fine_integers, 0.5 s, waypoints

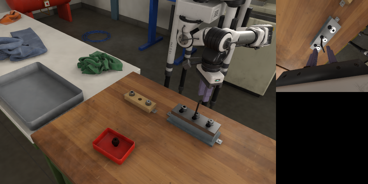R 631 281 192, 1 3 -100, -64 -77 -3, 30. Base. Camera 1250 453 679, -61 -48 -63, -63 77 2
63098,28088,19227,-29246,10577,54,2973,0,0,0

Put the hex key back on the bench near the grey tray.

61668,24752,20481,-20946,16698,252,2972,-13,5,0
